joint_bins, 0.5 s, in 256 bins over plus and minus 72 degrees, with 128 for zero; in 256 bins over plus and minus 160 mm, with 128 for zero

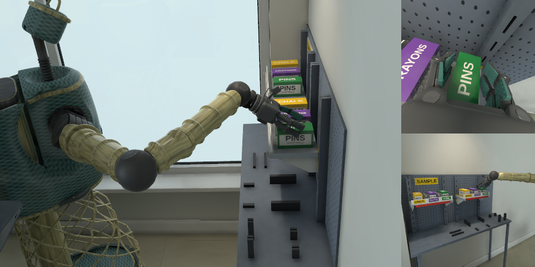R joints 140 78 49 111 49 68 70, 776 -612 1142, 73 -43 -54, -50 -86 0, 65. Torso joints 592. Base. Camera -29 -1779 1898, 32 82 -48, 91 -40 -9

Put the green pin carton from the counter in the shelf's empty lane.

132 128 130 129 132 132 125 149 128 128 128 128
